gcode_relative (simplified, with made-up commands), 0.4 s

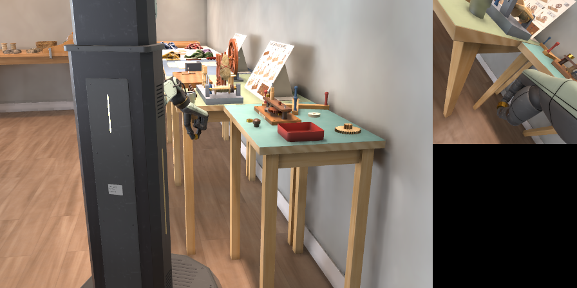R 514 -25 698, 0 0 -100, 76 -66 0, 0, tips 20 42 148, 22 66 150, 8 54 76, -14 52 67. Base. Camera -1243 -601 1216, 92 25 -29, 26 -97 -1

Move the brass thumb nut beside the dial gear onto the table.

G91 G1 X-0.7 Y-2.5 Z31.8 A0.0 B0.0 C4.2 S0.0
M100 (thumb) -1.6 0.1 -0.2
